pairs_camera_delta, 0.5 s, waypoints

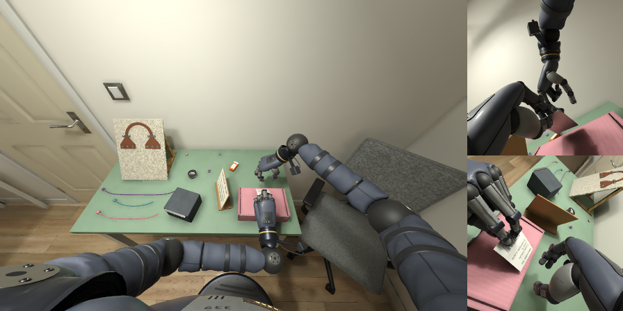R 154 104 707, 16 68 72, -98 3 18, 30, tips 15 24 124, 23 69 126, 6 70 125, -10 40 66, -21 39 60. L 130 167 638, 1 -26 97, 4 96 26, 0, tips 14 -40 124, 24 -51 125, 6 -53 125, -10 -43 56, -22 -42 51. Base. Head 8 47. Camera 713, 0 -68 -73

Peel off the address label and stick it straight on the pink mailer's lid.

R: position x=+0 y=+21 z=-6 grip=-1 thumb thumb_x=+0 thumb_y=+0 thumb_z=+0 index index_x=+0 index_y=+0 index_z=-1 middle middle_x=+0 middle_y=+0 middle_z=+1 ring ring_x=+0 ring_y=+0 ring_z=-1 little little_x=+0 little_y=+0 little_z=-1 | L: position x=+0 y=+28 z=+15 rotation rx=-0.3 ry=+0.3 rz=-3.6 thumb thumb_x=+2 thumb_y=-8 thumb_z=-3 index index_x=-2 index_y=+6 index_z=-2 middle middle_x=+0 middle_y=+3 middle_z=-2 ring ring_x=+0 ring_y=+0 ring_z=+0 little little_x=+0 little_y=+0 little_z=+0 | base forward=+0 left=+0 turn_left=+0.0 | head pan=-0.2 tilt=+0.0
